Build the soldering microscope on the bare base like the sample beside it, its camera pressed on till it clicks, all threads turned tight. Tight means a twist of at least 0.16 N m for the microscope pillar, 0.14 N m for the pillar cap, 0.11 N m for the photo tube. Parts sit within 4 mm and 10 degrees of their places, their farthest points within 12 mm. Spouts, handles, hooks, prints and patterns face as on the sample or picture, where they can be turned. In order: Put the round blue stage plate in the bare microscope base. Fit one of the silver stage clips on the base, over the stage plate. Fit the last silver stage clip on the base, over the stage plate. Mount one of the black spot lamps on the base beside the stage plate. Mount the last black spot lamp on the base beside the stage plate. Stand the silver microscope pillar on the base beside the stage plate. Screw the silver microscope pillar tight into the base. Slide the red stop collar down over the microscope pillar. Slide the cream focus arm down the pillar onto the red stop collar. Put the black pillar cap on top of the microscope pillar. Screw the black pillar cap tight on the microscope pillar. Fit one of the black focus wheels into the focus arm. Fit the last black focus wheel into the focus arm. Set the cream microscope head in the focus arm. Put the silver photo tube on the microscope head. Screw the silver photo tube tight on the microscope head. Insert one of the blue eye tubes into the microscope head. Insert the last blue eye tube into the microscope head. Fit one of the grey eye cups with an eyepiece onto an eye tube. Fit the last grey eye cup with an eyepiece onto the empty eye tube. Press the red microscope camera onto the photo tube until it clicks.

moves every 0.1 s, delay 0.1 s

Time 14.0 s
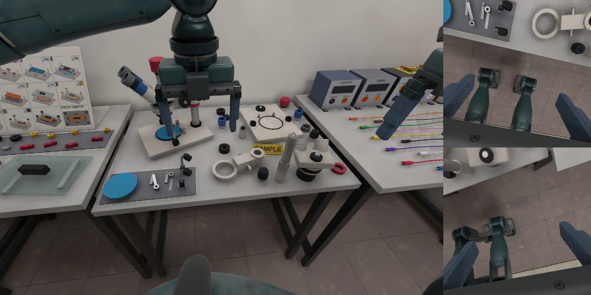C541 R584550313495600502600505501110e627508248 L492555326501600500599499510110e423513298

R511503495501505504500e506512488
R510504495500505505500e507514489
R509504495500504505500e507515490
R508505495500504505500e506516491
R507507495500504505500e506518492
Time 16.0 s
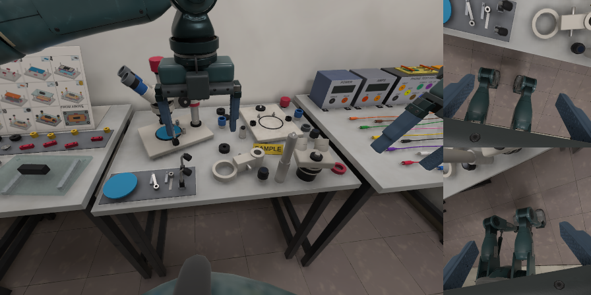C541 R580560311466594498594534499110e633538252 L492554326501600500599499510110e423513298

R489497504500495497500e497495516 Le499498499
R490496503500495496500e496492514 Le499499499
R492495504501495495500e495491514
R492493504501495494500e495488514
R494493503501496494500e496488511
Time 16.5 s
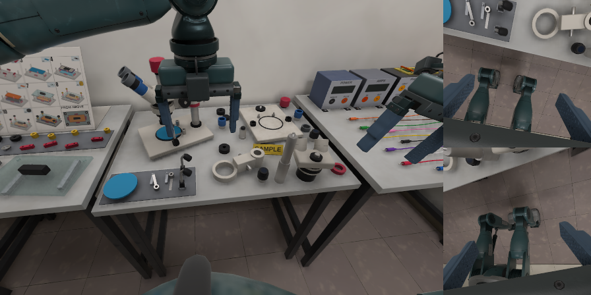C541 R575559313472596496596528508110e632537260 L492555326501600500599499510110e422513298

R497494502501497494500e496487508
R498494502501498494500e496486507
R499493502501499494500e497487505
R500494501501499494500e497488504
R502494500501500494500e497487502
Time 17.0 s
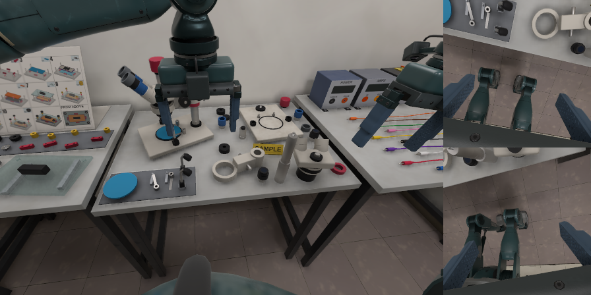C541 R573556315483599497598517513110e630530264 L492555326501600500599499510110e423513298

R502494500501500494500e497487501
R503494500501500494500e497488501
R503494500501500495500e498490500
R503494500501501496500e498490499
R503495500501501496500e498491499
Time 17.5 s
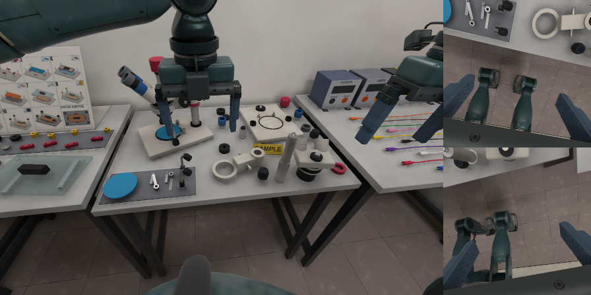C541 R575553315494600498599506513110e628524265 L492555326501600500599499510110e423513298

R503496500501500497500e498493499
R503497500501500498500e499494498
R502498500500501498500
R501498500500501498500
R501499500
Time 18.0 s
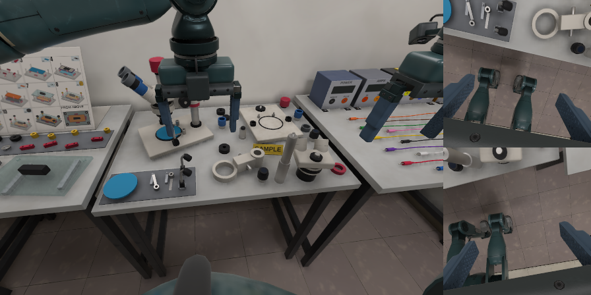C541 R576551315499600500599501512110e628520264 L492555326501600500599499510110e423513298

hold
hold
hold
B501499502
B504495511
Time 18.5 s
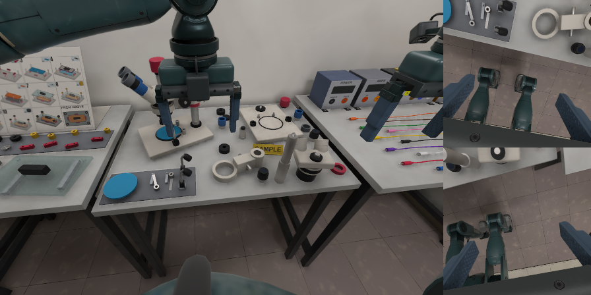C541 R577551315500600500599500511110e628520264 L492555326501600500599499510110e423513298

B509489524
B514483538
B518478550
B522474561
B526470569
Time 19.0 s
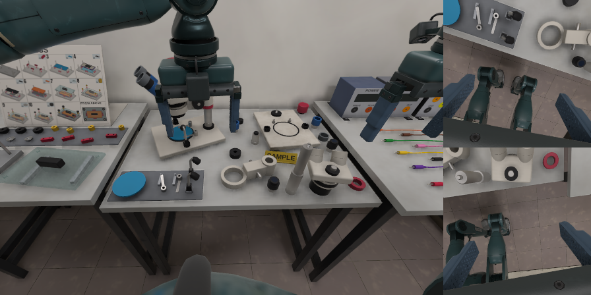C541 R577551315500600500599500511110e627520260 L492555326501600501599499510110e423513299

B529468575
B530467578
B529467578
B528468576
B527470571
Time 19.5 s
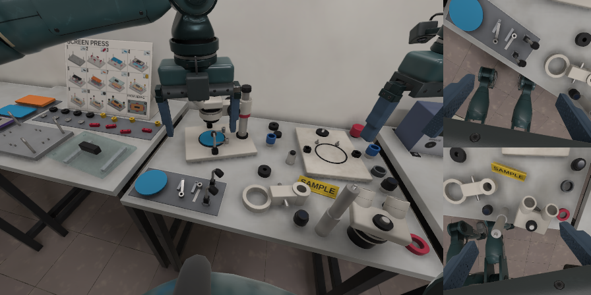C541 R577551315500600500599500511110e627520264 L492555326501600500599499510110e422513298

B524473564
B520476555
B515481544
B511487530
B506493516
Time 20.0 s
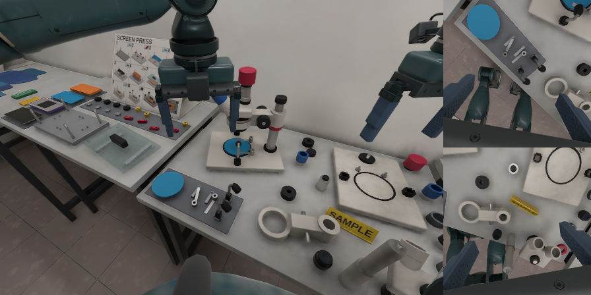C541 R577551315500600500599500511110e627520264 L492555326501600500599499510110e422513298

hold
hold
hold
hold
hold
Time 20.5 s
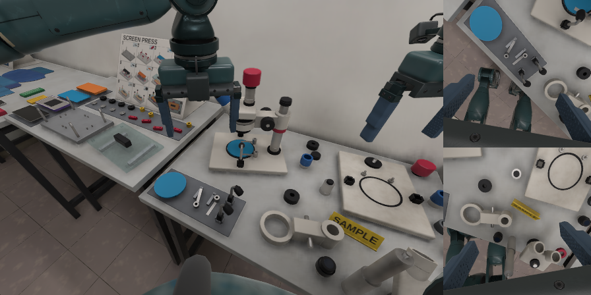C541 R577551315500600500599500511110e628520264 L492555326501600500599499510110e423513298

R492503502 L492503499
R481507504 L483506497
R466512508500501500500 L468512496
R455516511500502500500 L457516495
R448519512e473473531 L451519494
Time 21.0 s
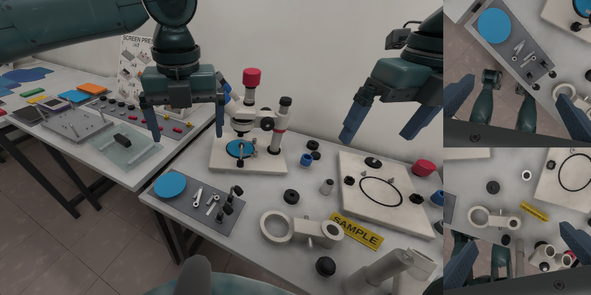C541 R567554317500600500599500511110e625517268 L483558325501600501599499510110e416515297

R447519512500501500500e468473533 L450519493
R448519512501502500500e465477533 L450519492
R447520513501502500500e462483535 L449519493
R447520513e458487535 L449519493499500501500
R447520513500502500500e456490534 L450519493
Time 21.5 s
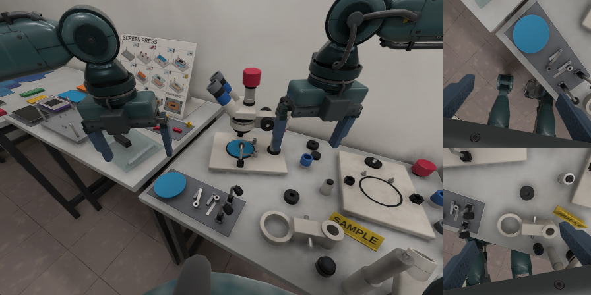C541 R537566323501600500600499508110e604503289 L454569321501600501599499510110e389524282

R448520513e454494531 L450519493
R448520513501502501500e452498529 L449519493
R447520513e452501526 L449519493
R447521513501501500500 L450518493
R448522513501501500500 L450519493
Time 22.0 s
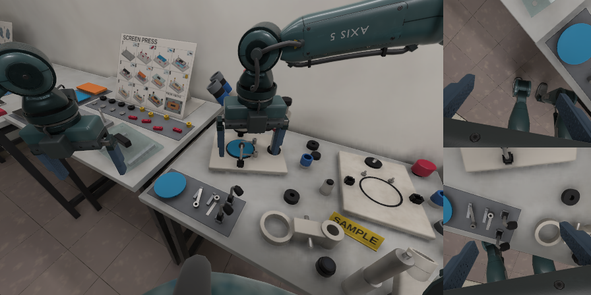C541 R510577329500600499600500506110e578502305 L427579318500600500599500510110e374532265

R448522514 L450519493
R449522514501502501500e448514515 L451518493
R448522513 L453517493
R449523513501501500500 L463514495
R450525513501501500500 L476509497
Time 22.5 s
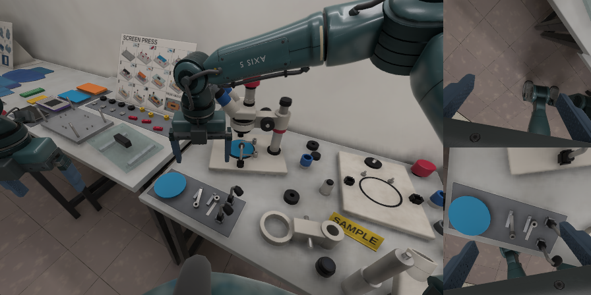C541 R485588335500600500600500504110e557509312 L405588315500600501599500510110e368537251

R452527513 L489504499
R456527512501501500500
R468524509 L500500500
R481520506501501501500 L500500500
R493511504
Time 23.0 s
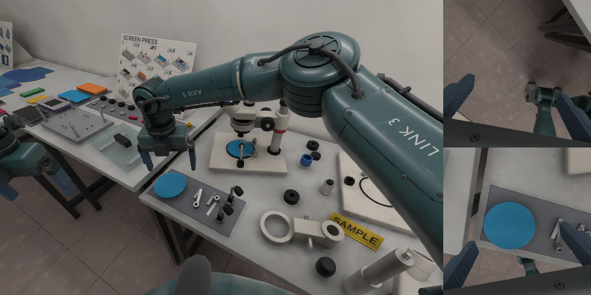C541 R464601340501600500600499502110e532524312 L400590314500600500599500510110e367538247

R498504502
hold
hold
R499506498
R497514496500499500500
R495523494e492511499
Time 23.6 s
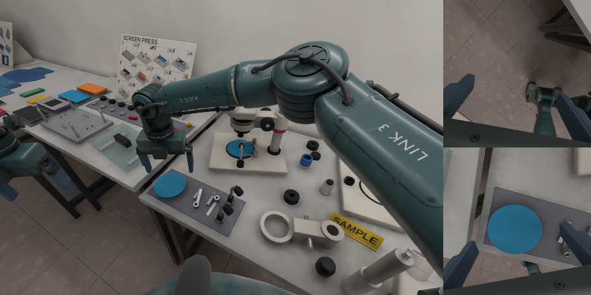C541 R462603340499600500600501501110e530526312 L400589314500600501599500510110e367538247

R495527494499499499500e490512497
R497524496e494513498
R499517498500499500500
R500509500
hold
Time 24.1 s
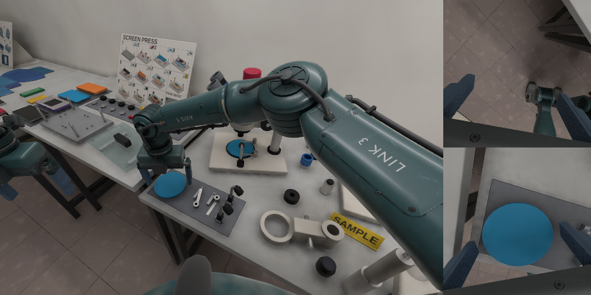C541 R461614337500600499600500503110e527532312 L400589314500600501599500510110e367538247

hold
hold
R500500500500500500460
R500500500500500500460
R500500500500500500460
R500500500500500500460
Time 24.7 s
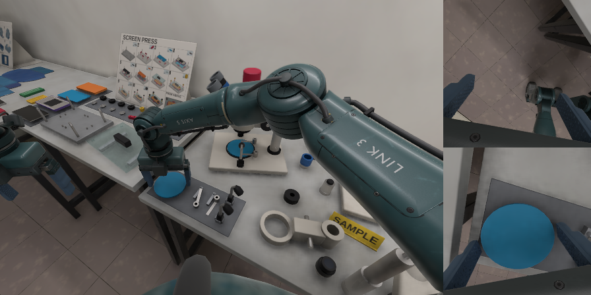C541 R461615337500600500600500503095e526533312 L400589314500600501599500510110e367538247

R500500500500500500490
R500500500500500500490
R500500500500500500490
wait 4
R500496500
R500492500
R501482501500501500500
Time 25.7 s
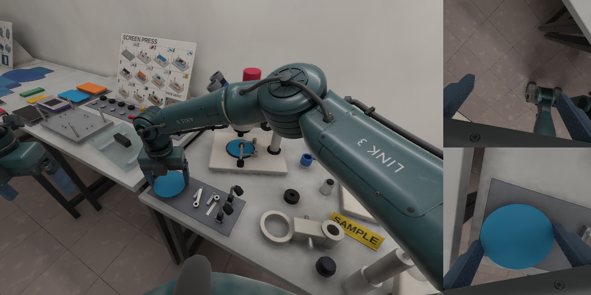C541 R461614337500600500600500503093e526532312 L400589314500600500599500510110e367538247

R502473500
R507461500500501500500
R515453499500502500500
R526452499500503501500
R536458498499503500500e539465500
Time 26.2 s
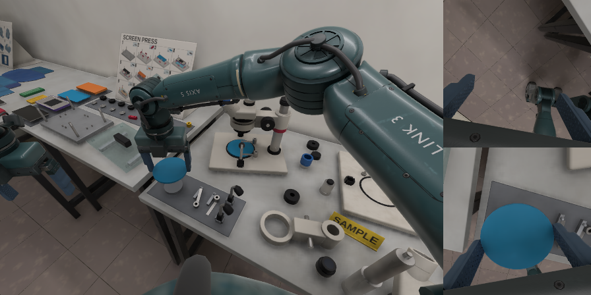C541 R467594338500600500600500500093e536519312 L400589314500600501599500510110e367538247

R545467498499502500500e545469499
R551476498499502500500e549474497
R555484497499502500500e552482496
R556489497500502499500
R557494497500502499500
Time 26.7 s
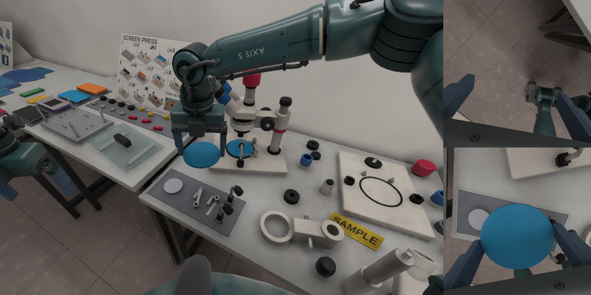C541 R490583337499600500600501497093e556508311 L400589314500600500599500510110e367538247

R558498498500503499500
R558502498499503500500e551499487
R558503498499502500500e549500484
R557505497499502499500e547503482
R557506497500502499500e546506479
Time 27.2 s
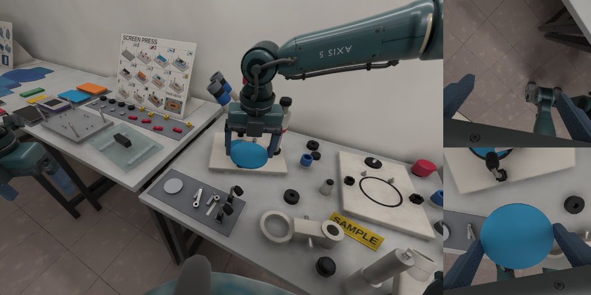C541 R523583335500600500600500492093e588506303 L400589314500600501599500510110e367538247

R557508497500503500500e546511477
R557509498e547521477
R556510497500502499500e545526476
R556511497499502499500e542531474
R556512497499503499500
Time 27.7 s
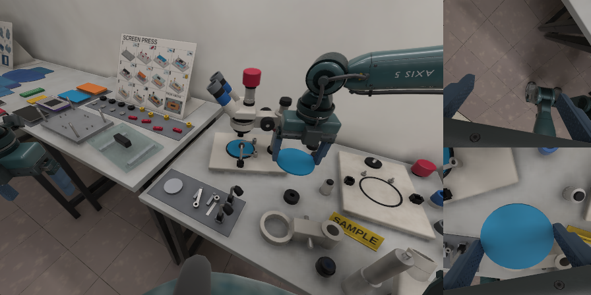C541 R549586334500600500599500489093e608514292 L400589314500600501599500510110e367538247

R556513497
R555514497500502500500e530527467
R555515497500502500500
R556516498500503500500
R555516498
